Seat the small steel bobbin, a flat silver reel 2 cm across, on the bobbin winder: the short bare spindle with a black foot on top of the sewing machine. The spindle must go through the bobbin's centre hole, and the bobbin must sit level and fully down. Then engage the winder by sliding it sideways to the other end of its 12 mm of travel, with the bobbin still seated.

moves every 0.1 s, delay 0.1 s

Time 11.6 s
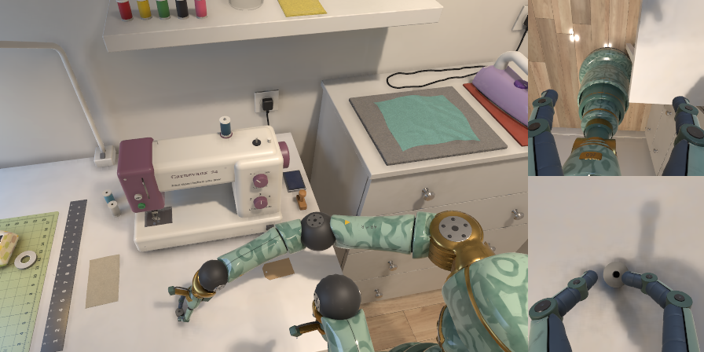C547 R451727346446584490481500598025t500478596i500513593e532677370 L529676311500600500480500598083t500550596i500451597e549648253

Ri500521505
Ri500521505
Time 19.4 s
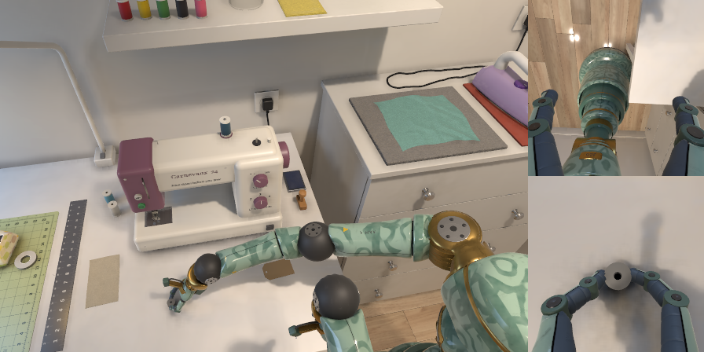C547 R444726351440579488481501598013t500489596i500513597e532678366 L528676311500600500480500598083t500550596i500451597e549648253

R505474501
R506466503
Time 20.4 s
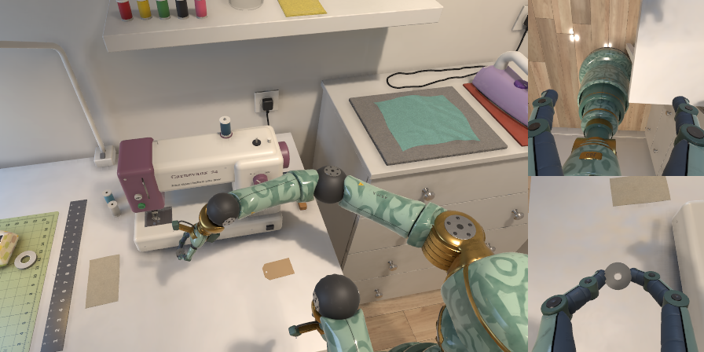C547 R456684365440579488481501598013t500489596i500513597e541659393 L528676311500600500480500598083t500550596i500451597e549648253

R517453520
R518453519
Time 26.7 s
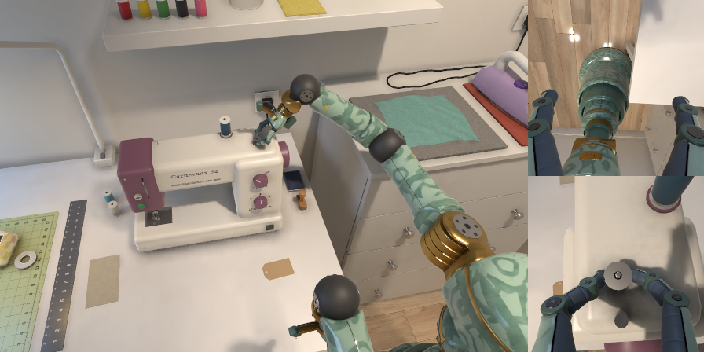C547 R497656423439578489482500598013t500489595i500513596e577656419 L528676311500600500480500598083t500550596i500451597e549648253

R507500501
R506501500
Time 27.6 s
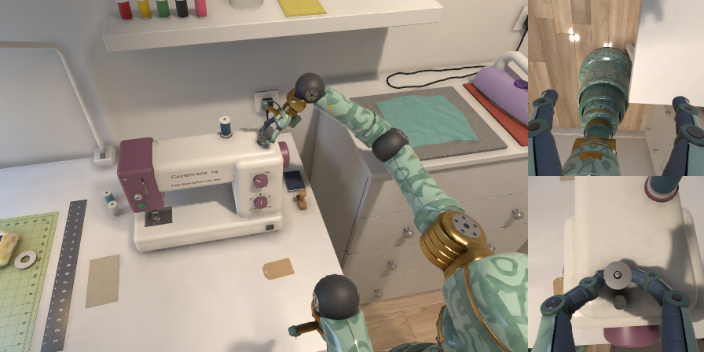C547 R500656423439579489482500598014t500489596i500514597e579657419 L528676311500600500480500598083t500550596i500451597e549648253

Rt500498500i500502500
R501499499t500500499i500499500
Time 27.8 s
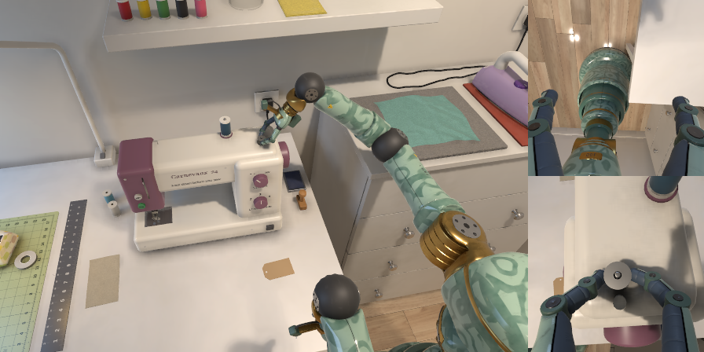C547 R500656423439579489482500598017t500487596i500515597e578657419 L528676311500600500480500598083t500550596i500451597e549648253

R501496499t500499500i500501500
R502490499
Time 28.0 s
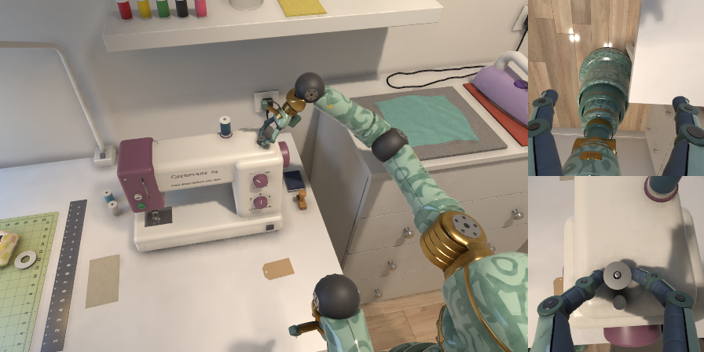C547 R500655423440579489482500598019t500486596i500516597e578656419 L528676311500600500480500598083t500550596i500451597e549648253

R505482499t500486500i500513499
R507477500t500473500i500524500
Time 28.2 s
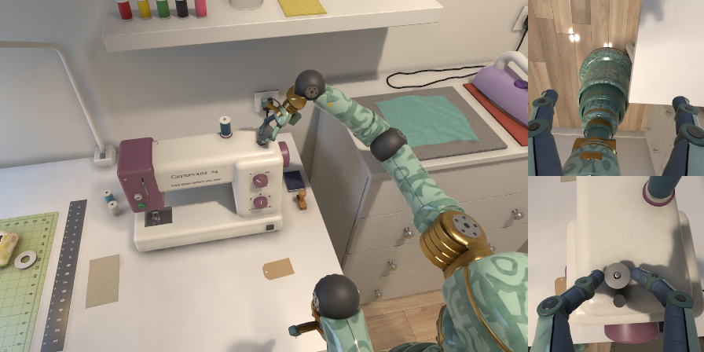C547 R501652423440579489482500598025t500483596i500518597e577656419 L528676311500600500480500598083t500550596i500451597e549648253

R507475500t500468500i500531500
R506476500t500480500
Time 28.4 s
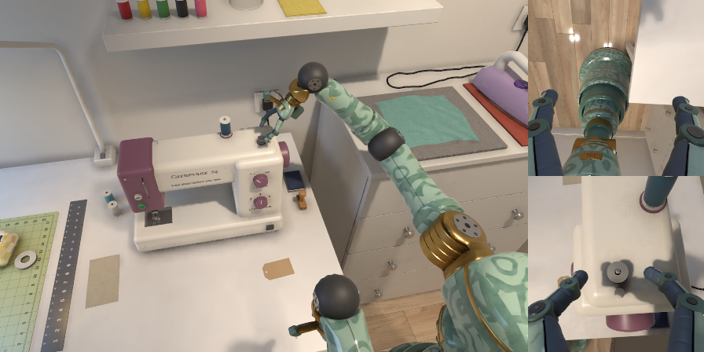C547 R502647424440579489482500598065t500461597i500537598e575654418 L528676311500600500480500598083t500550596i500451597e549648253

R504485499t500490499
R502494499t500496499
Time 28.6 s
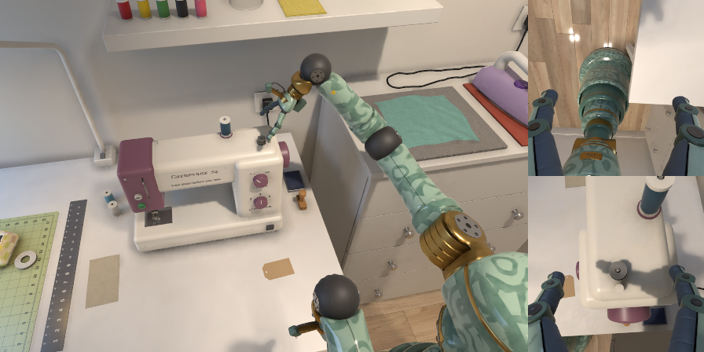C547 R503643424440579489482500598083t500453597i500549597e573653417 L528676311500600500480500598083t500550596i500451597e549648253

Rt500498500
hold
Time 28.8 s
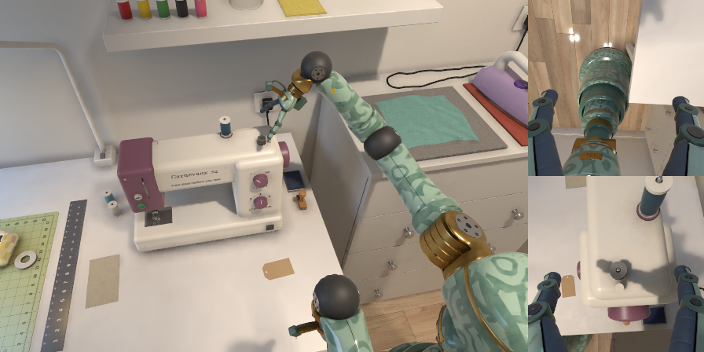C547 R503643424440579489482500598083t500451596i500549597e573653417 L528676311500600500480500598083t500550596i500451597e549648253

hold
hold
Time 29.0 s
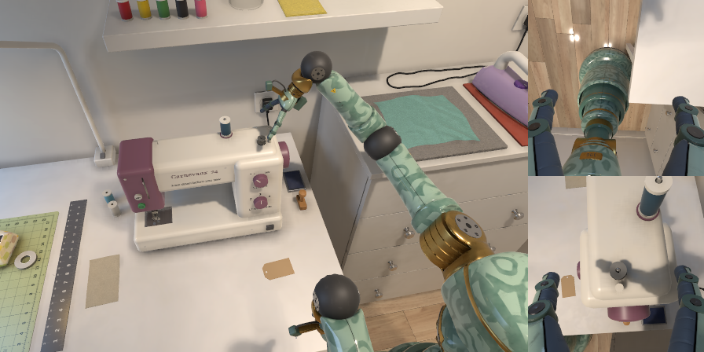C547 R502643424440579489482500598083t500450597i500550597e573653417 L528676311500600500480500598083t500550596i500451597e549648253

hold
hold
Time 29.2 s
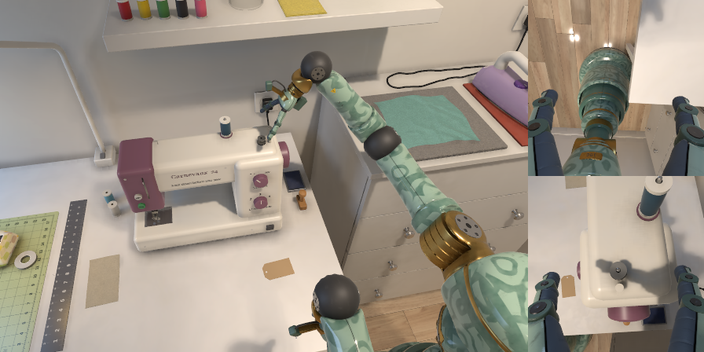C547 R502643424440579489482500598083t500450597i500550597e573653417 L528676311500600500480500598083t500550596i500451597e549648253

hold
hold
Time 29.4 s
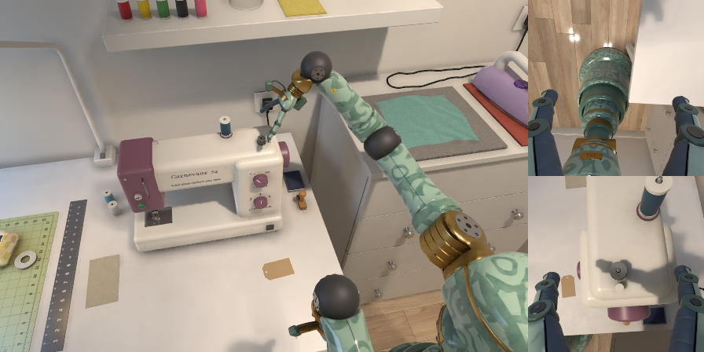C547 R502643424440579489482500598083t500450597i500550597e573653417 L528676311500600500480500598083t500550596i500451597e549648253

done
